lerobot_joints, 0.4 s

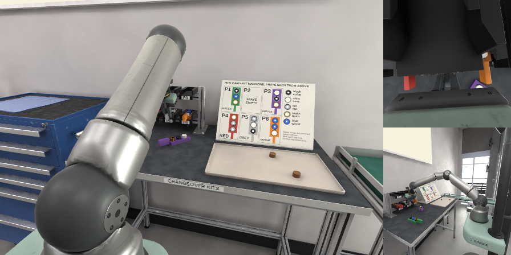R joints 6 50 35 70 -44 47 -142, 758 142 97, 42 0 -91, 0 -100 0, 11. Torso joints 482. Base. Camera -149 -199 385, 91 22 -35, 24 -97 1
{"j1.pos": 5.9, "j2.pos": 50.2, "j3.pos": 34.5, "j4.pos": 69.6, "j5.pos": -44.2, "j6.pos": 47.4, "j7.pos": -142.0, "grip.pos": 10, "t1.pos": 482.4, "forward.pos": 0.0, "left.pos": 0.0, "turn_left.pos": 0.0}

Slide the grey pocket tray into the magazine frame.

{"j1.pos": 5.8, "j2.pos": 50.8, "j3.pos": 34.7, "j4.pos": 68.6, "j5.pos": -44.1, "j6.pos": 47.8, "j7.pos": -143.0, "grip.pos": 26, "t1.pos": 482.3, "forward.pos": 0.0, "left.pos": 0.1, "turn_left.pos": 0.0}
